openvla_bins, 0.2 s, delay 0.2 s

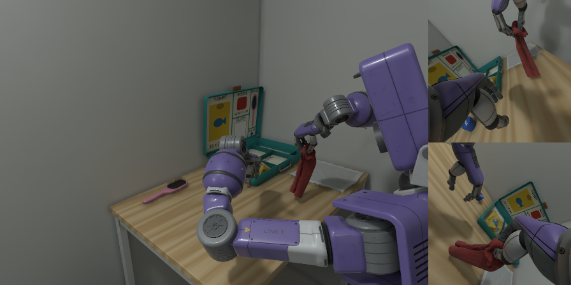R 341 29 1002, 26 76 60, -73 -25 64, 4, tips 17 40 122, 21 59 125, 4 59 124, -13 56 122. L 139 137 996, 10 88 47, -46 46 -76, 39, tips 15 -20 124, 21 -74 125, 4 -74 125, -13 -75 122. Base. Camera 581, -2 -94 -33

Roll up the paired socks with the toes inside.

123 132 135 130 128 129 0 128 128 128 128 128 128 128 128 128 128 128 128 128 128 128 128 128 128 105 128 128 128 128 128 128 128 128 128 128 128 128 128 128 128
